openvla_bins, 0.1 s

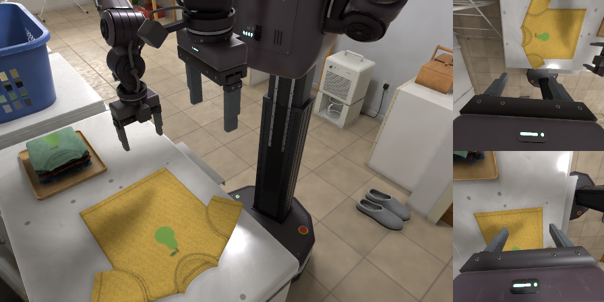R -221 -35 810, 0 75 66, 75 -43 49, 88. L -23 -68 498, 0 75 66, -60 -53 60, 87. Base. Camera 665, 0 -75 -66

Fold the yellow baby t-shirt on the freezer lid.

128 131 130 128 128 128 190 128 135 134 128 138 137 191 128 128 128
